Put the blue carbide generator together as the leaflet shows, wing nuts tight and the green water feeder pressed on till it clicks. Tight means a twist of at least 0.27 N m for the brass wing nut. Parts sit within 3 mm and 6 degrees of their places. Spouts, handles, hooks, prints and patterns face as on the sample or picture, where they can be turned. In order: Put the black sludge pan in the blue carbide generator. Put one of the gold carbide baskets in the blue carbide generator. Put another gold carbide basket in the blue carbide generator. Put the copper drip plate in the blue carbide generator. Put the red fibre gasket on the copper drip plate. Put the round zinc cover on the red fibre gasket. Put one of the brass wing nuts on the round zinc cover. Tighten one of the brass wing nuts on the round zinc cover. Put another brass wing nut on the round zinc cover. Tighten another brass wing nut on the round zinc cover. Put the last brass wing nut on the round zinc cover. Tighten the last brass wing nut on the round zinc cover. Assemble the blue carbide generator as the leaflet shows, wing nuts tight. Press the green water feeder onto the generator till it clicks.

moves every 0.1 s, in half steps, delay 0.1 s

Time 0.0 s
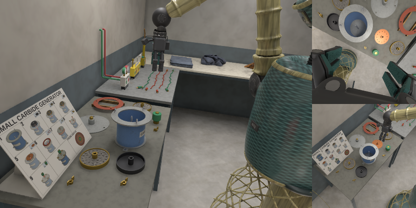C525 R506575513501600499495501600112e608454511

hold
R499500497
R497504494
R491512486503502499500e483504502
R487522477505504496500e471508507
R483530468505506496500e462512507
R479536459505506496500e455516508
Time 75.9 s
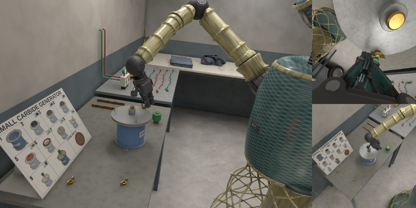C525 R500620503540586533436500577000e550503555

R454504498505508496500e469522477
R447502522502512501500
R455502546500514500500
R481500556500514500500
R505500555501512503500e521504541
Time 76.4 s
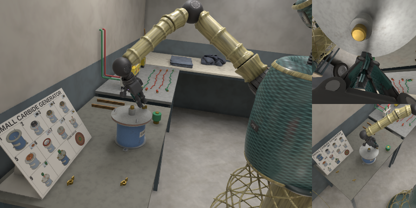C525 R490620510544585529444501583000e546508555

R531500539501512503500e529496543
R549500519502512501500e529490534
R551500489500512500500
R544500460500512500500
R524498443500512500500
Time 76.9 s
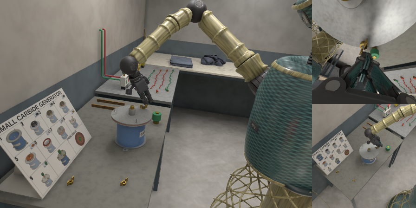C525 R501621511546585524454500589000e552505562

R501500439500512500500
R474500455501512498500e473510470
R457502475498512499500
R450502505498514499500
R454500530500514500500
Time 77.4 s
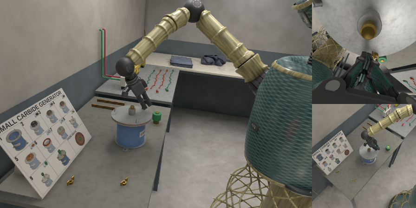C525 R494621503549585518465500594000e546508555

R474500549499512502500
R498500558499512502500e519508544
R523502551500512500500
R542500532500512500500
R553498499502512501500
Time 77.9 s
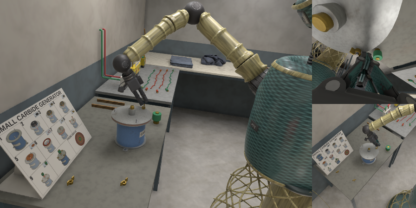C525 R495621515551585512477500597000e551508564

R550498470502510501500
R530500448501510498500e499492488
R506502438499512497500e485500478
R479500446498512499500e475506471
R461500463500512500500e472510471
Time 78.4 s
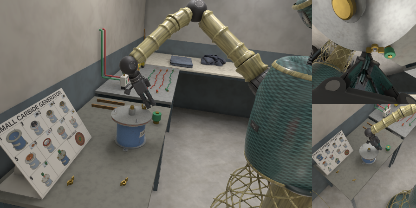C525 R500621503552585506488500599000e550506561

R453500491500514500500
R452502517500512500500
R469502545499512502500
R491500559499512502500
R517498557500512500500e531504548
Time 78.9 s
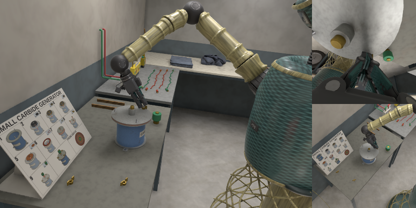C525 R492621510552585499501500600000e549509562

R537500540500512500500
R548500512500512500500
R551498486500512500500
R532498483
R510500494
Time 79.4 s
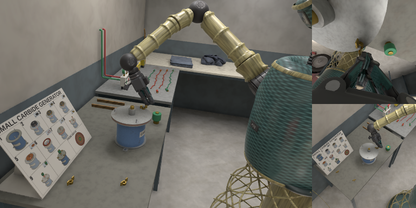C525 R502621512551586495510500599000e557507570

hold
hold
R505498473
R509498453e487496482
R508500464
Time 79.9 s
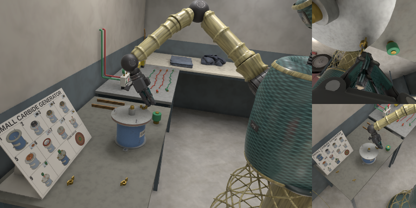C525 R503621507552585495510500599000e555506568

R502500488
hold
hold
R487498477
R476498460
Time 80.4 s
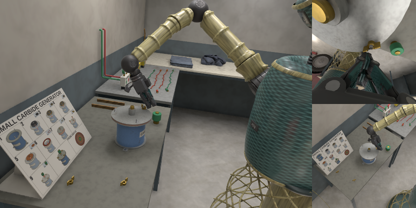C525 R502621504552585494510500599000e554506566

R481500472
R494502490
hold
hold
R479498498
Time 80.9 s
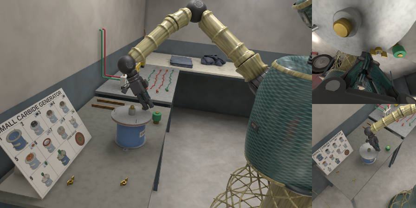C525 R499621500552585494510500599000e551506562

R461498497
R471500498
R489502499e495508502
R500500500
hold
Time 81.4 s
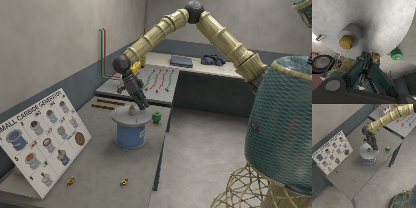C525 R494621500552585495510500599000e548508560

R499500502
R488500518
R478500533
R483500527
hold
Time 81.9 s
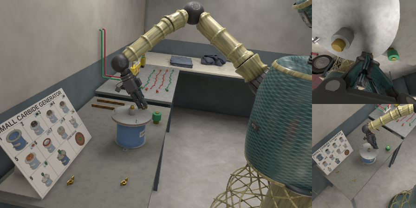C525 R490621505552585494510501599000e548510562

hold
hold
hold
R505500525
R510498544
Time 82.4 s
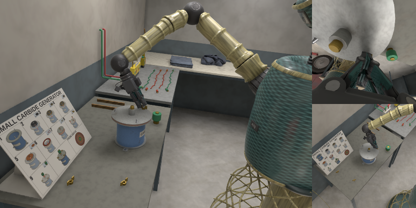C525 R491621508552585495510500599000e549510563

R508498536e515504524
Re505506512
hold
hold
hold
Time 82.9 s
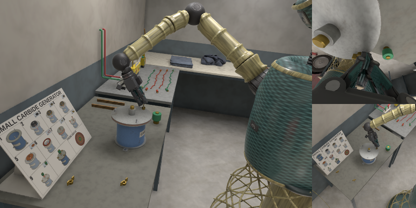C525 R491621511552585495510500599000e551510566

hold
R519502510
R537500520
R532498517
hold
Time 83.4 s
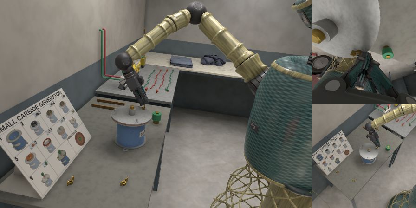C525 R494621513550586494511501599000e554509569

R522500510
hold
R519498508504498497500
R510488498504494509500
R499478486506490523500e524470497
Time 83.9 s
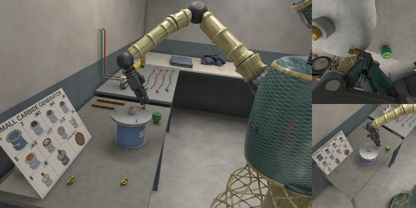C525 R494621514546589495510501600000e556507570

R497480476504488531500
R497494476503488533536
R496502478503488533500
R497504480502490535500
R501504485499490536500e537474511
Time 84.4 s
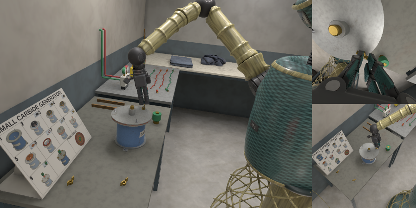C525 R494619508513599500498500600036e565497569

R505506491498490533500e537480515
R503504499500494521500e525486509
R500500500501498507500
hold
hold
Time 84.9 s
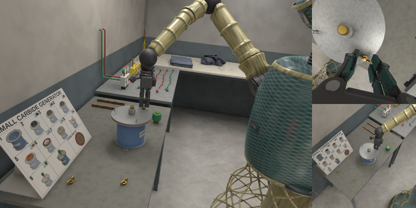C525 R494620507500600500494500600036e570494571

R502500501
hold
R500500500
R500500500
hold
R502500501
hold
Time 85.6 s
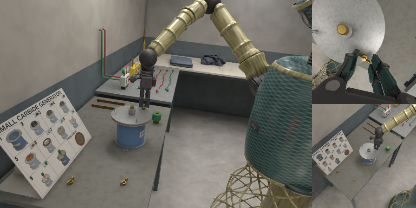C525 R494620508500600500494500600036e570495571

R500500500
R498500499500482500500
R499500497500450500500
R500500500500428500500e497534539
R502500501500420500500
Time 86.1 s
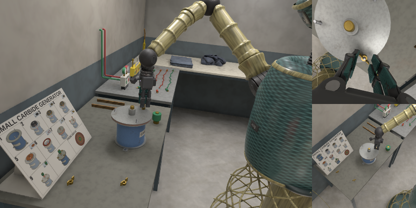C525 R494620508500600500455500589036e570499576

R500500500500420500500e498538538
R501500498500420500500
R501498498500420500500e497536530
R501500498500420500500
R500506500502438501500
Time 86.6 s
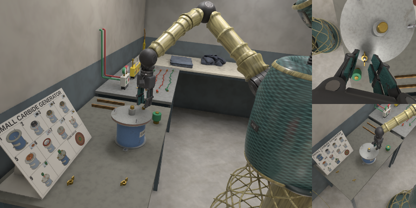C525 R494620508500600500408500539036e569509585

R498514499500472500500e493518510
R499518497e491514504
R500518500500500500500e493508501
R500512500
hold
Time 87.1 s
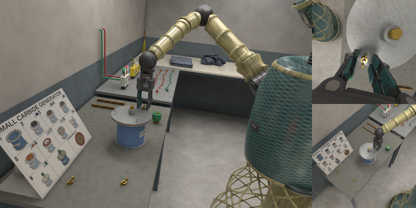C525 R494624508500600500404500527036e567512586

hold
R501498498500500500464
hold
hold
R500500500
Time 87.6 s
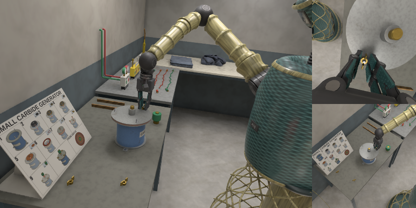C525 R494624508500600500404500527013e567512586

hold
hold
R501500498500504500500
R501500498500522500500
R501500498500540500500
R500500500500532500500
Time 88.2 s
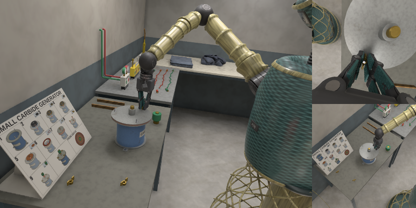C525 R494624508500600500409500540013e567510584

hold
hold
R500500500500504500513
hold
hold
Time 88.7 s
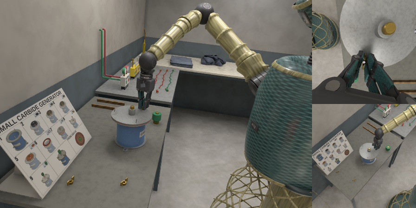C525 R494624508500600500411500545026e567509584

hold
hold
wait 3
R499498497
hold
hold
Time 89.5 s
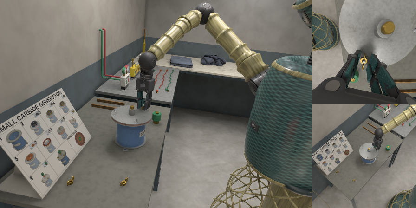C525 R494624507500600500411500546027e567509584

hold
R501486498e506500506
R501468498e512494507
R501446498e522486505
R502430496e526480503
R499426488500502500500e522476496
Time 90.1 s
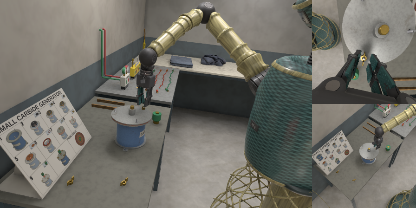C525 R494615507500600500411500546027e571506585

R498432478e514474487
R497448464e497476476
R493470449501502498500e481478463
R489496431e464482449
R487520418500504500509e450488437
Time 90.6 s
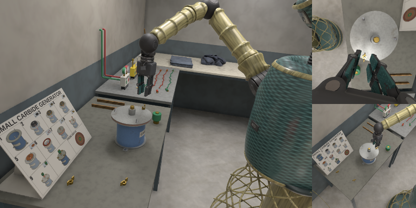C525 R493602498500600500412500547027e569500576

R487536409e443492429
R488544405499504502500e439498424
R486548404499504502500e438502421
R487550407500504500500e440506418
R488550405498504499500e441510416
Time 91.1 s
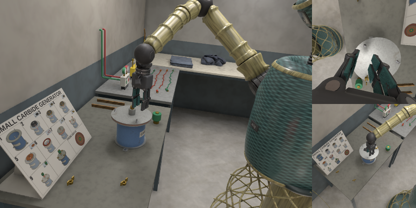C525 R489612473500600501414500550036e553499554

R486548404497504501500e445514416
R488548405499504502500e448516415
R488548405499504502500e451522414
R485548406499504502500e453524414
R487550407497504501500e457528411
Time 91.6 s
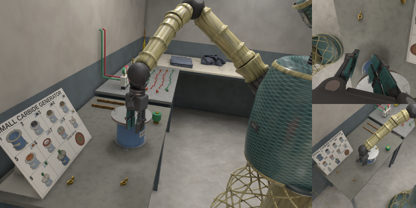C525 R486627444500600501416500554036e538504529

R487548407497504501500e460530413
R487548407499504502500e462536414
R486556411499504502500
R488564421
R490566442499502502500
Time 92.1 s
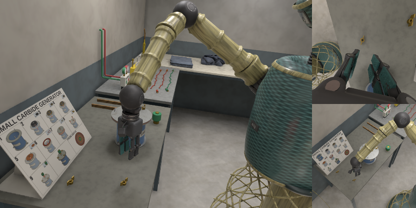C525 R483640421500600500418500557036e529515505

R495562463499502502500e478540456
R496548482
R497532494
R501516498
hold
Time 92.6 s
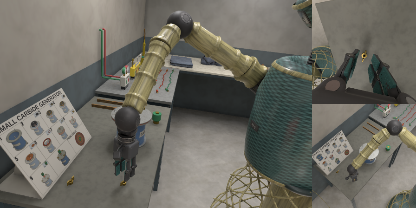C525 R482654414500600500418500558036e525522497

hold
R499498502500502500500
hold
R500502500
R499512502
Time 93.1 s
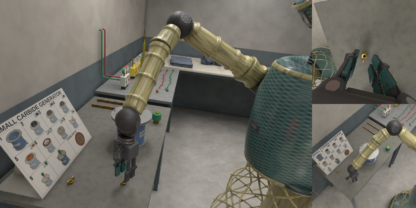C525 R482654414500600500419500558036e525522497

R497526501
R497536501500502500500
R500540500
R501532498e491522495
R500520500
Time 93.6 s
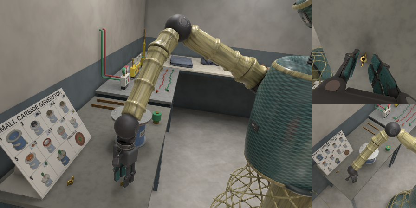C525 R481662414500600500419500559036e523527495

R499510502
hold
R501500498
R501500498500500500464
hold
